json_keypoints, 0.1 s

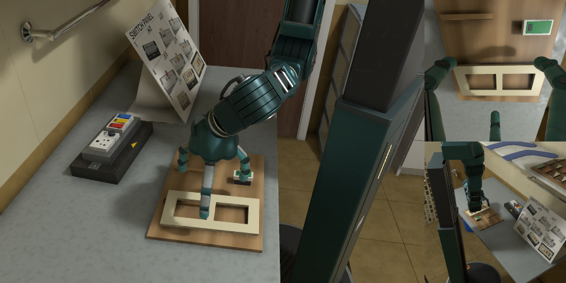R 73 334 77, 6 0 -100, -100 -3 -6, 136, tips 0 -76 153, 66 38 153, -66 38 153. Base. Camera -264 747 572, 51 -63 -59, -77 -64 2
{"arm": {"points": [66.2, 333.7, 196.5, 150.7, 336.4, 81.1, -4.7, 331.4, 72.2], "thumb": [0.0, -76.3, 152.5], "index": [65.6, 37.9, 152.8], "middle": [-66.3, 38.3, 152.6]}, "base": [0.0, 0.0, 0.000]}

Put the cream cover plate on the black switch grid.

{"arm": {"points": [58.2, 341.3, 191.2, 141.6, 339.2, 75.0, -13.8, 329.7, 68.1], "thumb": [0.0, -76.2, 152.6], "index": [65.8, 38.1, 152.7], "middle": [-66.5, 37.8, 153.1]}}
